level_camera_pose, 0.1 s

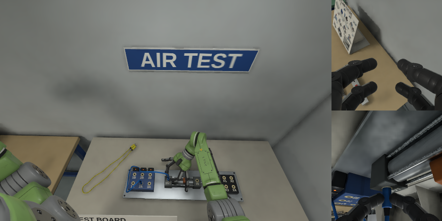R 30 799 266, -50 76 -41, 63 0 -78, 126, tips 18 -101 130, 18 94 135, -18 10 145, -18 -11 145. L -671 334 326, -61 65 46, 60 0 80, 26, tips 18 21 146, 18 -21 147, -18 -21 147, -18 21 147. Base. Camera 867, 0 73 68, 100 0 0
R508700317450576459563500422126t500500500i500500500m500500500r500500500 L332584332439565546560500580026t500500500i500500500m500500500r500500500 B500500500

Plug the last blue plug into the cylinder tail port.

R507701316451577460563499422126t500497497i500508493m500465478r500534479
